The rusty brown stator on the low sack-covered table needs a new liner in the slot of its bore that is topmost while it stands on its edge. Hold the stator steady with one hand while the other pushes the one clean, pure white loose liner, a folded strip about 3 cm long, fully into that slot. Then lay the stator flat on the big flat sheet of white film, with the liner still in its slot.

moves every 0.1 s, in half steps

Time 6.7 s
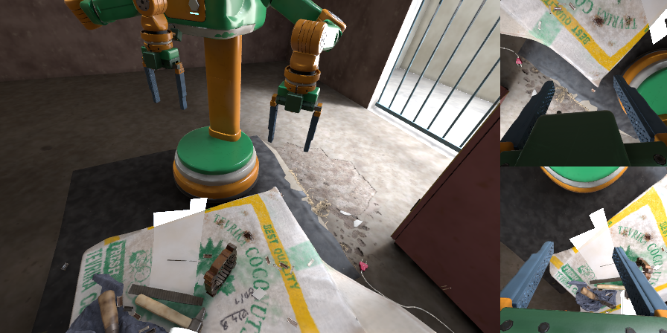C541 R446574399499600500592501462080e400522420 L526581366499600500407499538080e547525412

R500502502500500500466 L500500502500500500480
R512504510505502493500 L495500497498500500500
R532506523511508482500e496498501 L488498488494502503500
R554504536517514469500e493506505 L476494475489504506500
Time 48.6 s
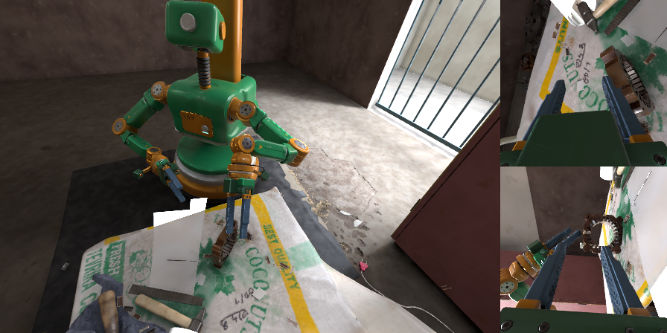C541 R449635372561501421500600500046e377629451 L494630332495573432436550558050e540608395

R426486546498498498500 L476502512540474520500
R441490536 L481504509531478515500e456488465
R442494531 L485504508527480516500e470478474
R437494534 L483504509531478517500e470474476
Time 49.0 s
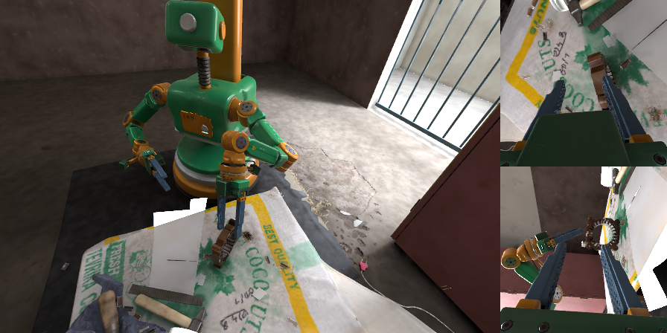C541 R436633380562500421500600500046e377632472 L490630334495587451422527556050e530607387

R431492537498502500500 L477508510540472522500e466466475
R438490532 L477508510540472522500e475460482
R453492524 L483508509533476519500e480468487
R470496515 L489506506520484513500e487480492
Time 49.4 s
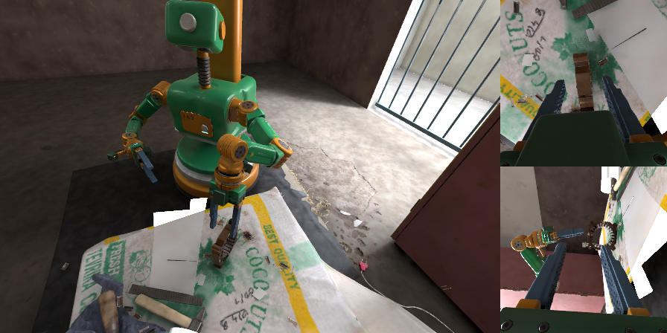C541 R425631386561500421499600500046e379631484 L486631336490596474411504545050e524600382

L494504503507492505500e495488497
L498502502500498502500
hold
L502500500500500500494
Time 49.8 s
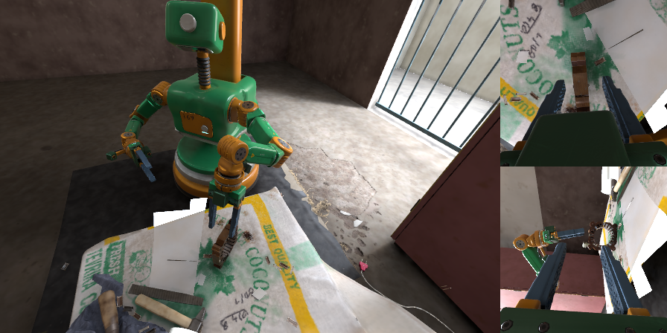C541 R423631387561500421500600500046e380631485 L486631336489597477409500542050e524599382

L502512498
L503530495
L503542491
L500544490
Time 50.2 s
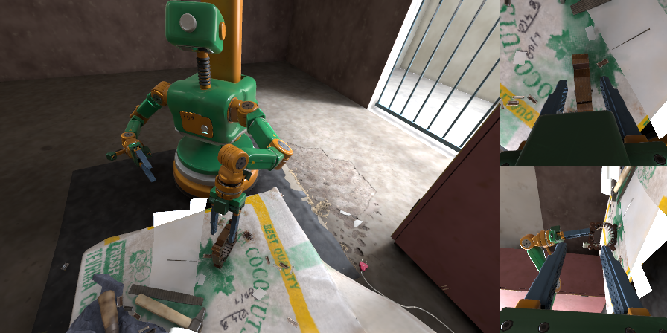C541 R423631387561500421500600500046e380631485 L486638335489597477409500542044e524601383

L497532494
L498516498
L500504500
L500502500498500500460
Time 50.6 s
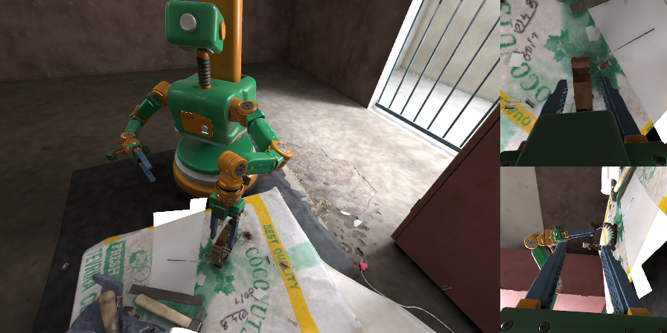C541 R423631387561500421500600500046e380631485 L486641334489597477409500542044e524603383

L500502500498500500460
L500500500500500500465
hold
hold
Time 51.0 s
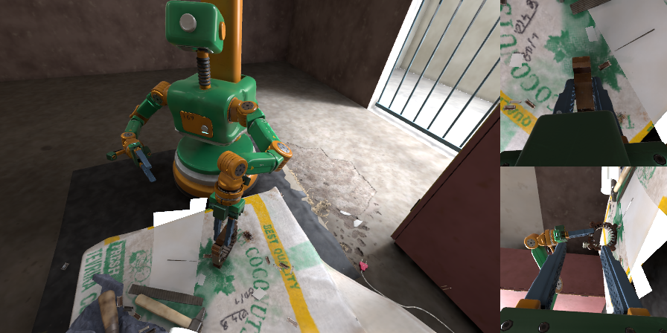C541 R423631387561500421500600500046e380631485 L486641334489597477409500542022e524603383

hold
L500490502
L498478502
L492470503500498500500
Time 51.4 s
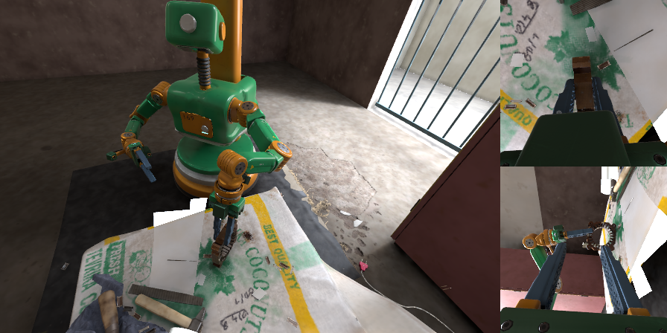C541 R423631387561500421500600500046e380631485 L485639334489597477409500542022e524602383

L483470505500494500500
L465468508498490500500
L445470513498488500500e466478487
L430478517500486500500e455472485
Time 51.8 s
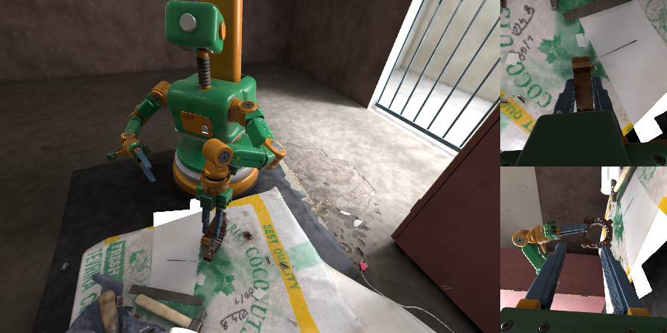C541 R423631387561500421500600500046e380631485 L479634335491597476407500536022e518599380

L420492517500484502500e449474486
L416488519500484502500e435480488
L414486520500484502500e432472493
L416490519500482500500e429470497
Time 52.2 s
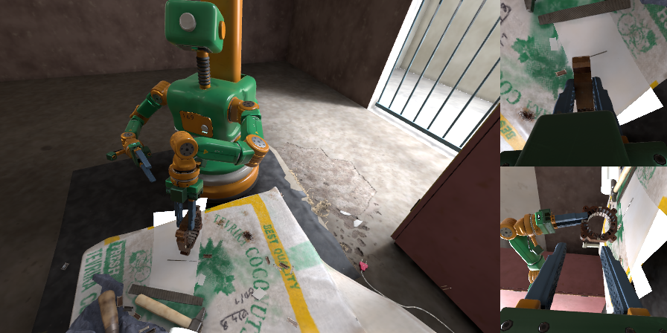C541 R423631387561500421500600500046e380631485 L459633340495597475402500522022e506595378

L418498519500482500500e423478502
L416502519500484502500e418484507
L416504519500484502500
L426508518500484502500
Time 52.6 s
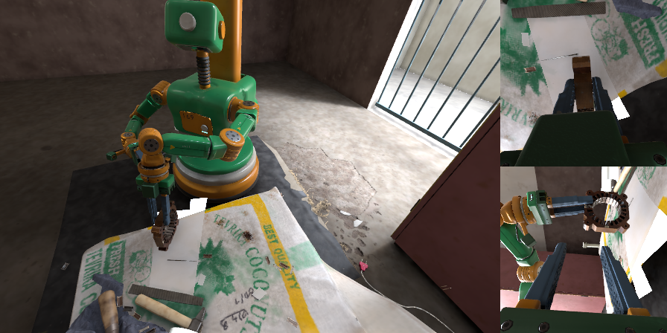C541 R423631387561500421500600500046e380631485 L442634343498597474400501509022e489592380

L438512516500486502500
L457516513500490500500
L475516508500494500500
L491514506
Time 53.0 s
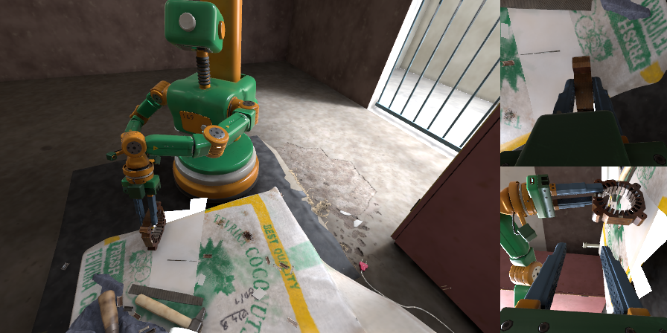C541 R423631387561500421500600500046e380631485 L433638345500596474400500502022e478592383

L498512502
L502508502
L502506502
hold
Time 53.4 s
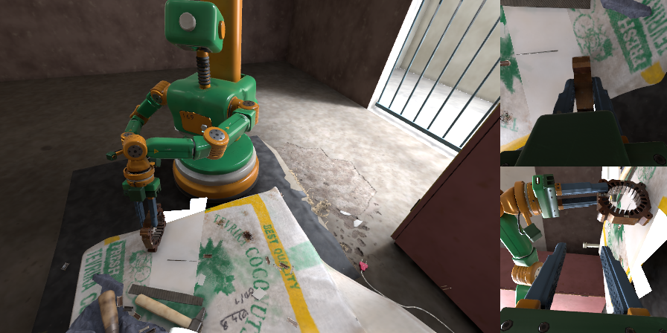C541 R423631387561500421500600500046e380631485 L433640345499596474400500502022e478594383

hold
L502506502500500500522
hold
hold
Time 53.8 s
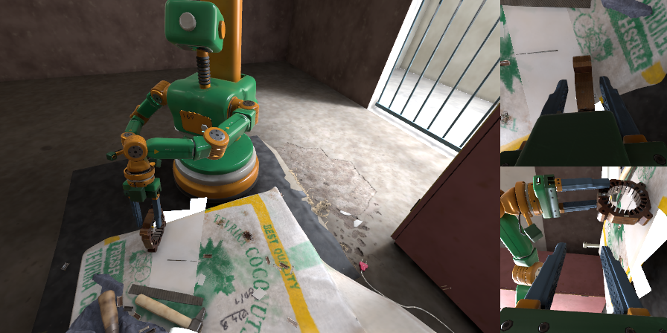C541 R423631387561500421500600500046e380631485 L433641345499596474400500502044e478594383

hold
L502502502
L501504508502500500500
L500508514504500499500
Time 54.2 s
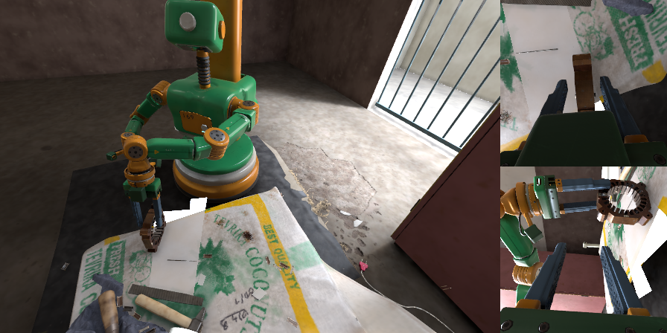C541 R423631387561500421500600500046e380631485 L433641346500597475400500502044e478594383

L501508518506500501500
L501508518
hold
L501502504502500500500
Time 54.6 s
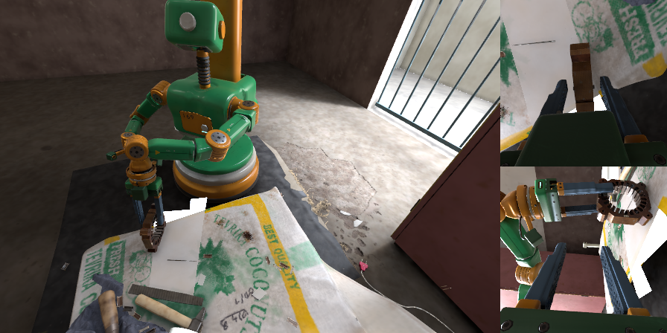C541 R423631387561500421500600500046e380631485 L433643349499597477400500502044e479596383

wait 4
L502502500
hold
L502502500
hold
hold
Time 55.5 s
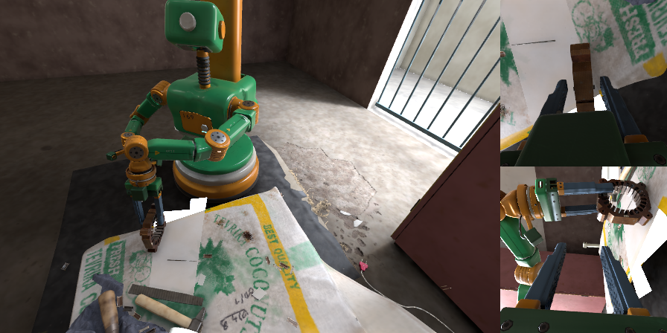C541 R423631387561500421500600500046e380631485 L433643349499597478400500502044e479596383

L490500500500500500489
L480500501
L488500502
L504500499498500502500
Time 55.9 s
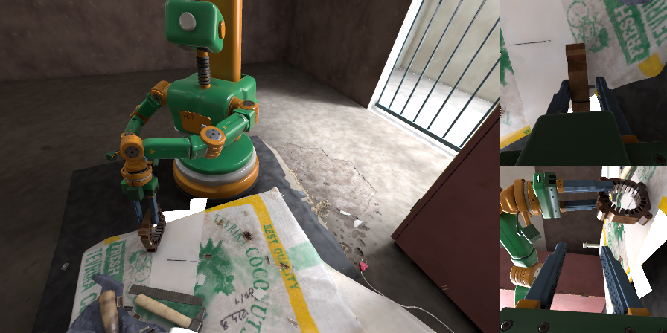C541 R423631387561500421500600500046e380631485 L431642349500597478400500502033e476595385

L514500498500500512500
L520500499499500520500
L524498498500500528500
L526500498501500532500
